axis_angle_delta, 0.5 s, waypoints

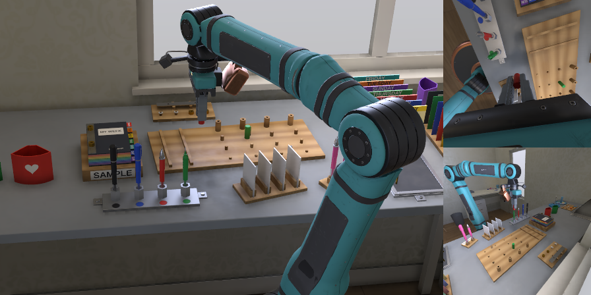R 326 265 195, 1 0 -100, 94 34 1, 14. Camera -1189 -23 1047, 84 13 -52, 17 -98 3

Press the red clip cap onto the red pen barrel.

position: -9.2 7.3 -0.6; rotation: 0.31 0.37 -0.88 1.5; gripper: 0.0
